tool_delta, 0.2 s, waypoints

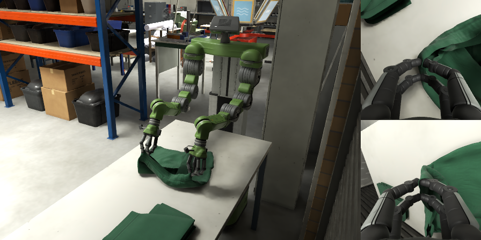R -177 801 1375, -26 85 -46, 42 53 74, 0, tips 19 -8 144, 18 5 143, -18 4 142, -18 -5 142. L 79 851 1244, -16 94 -31, -53 18 83, 0, tips 19 9 144, 18 -6 143, -18 -5 142, -18 5 142. Base. Camera 1702, 0 41 91, 100 -1 0

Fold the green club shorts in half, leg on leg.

R501499485500500500500t500524485i500468478m500470480r500530480 L499494488502502514500t500477487i500532479m500529481r500470480 B500500500
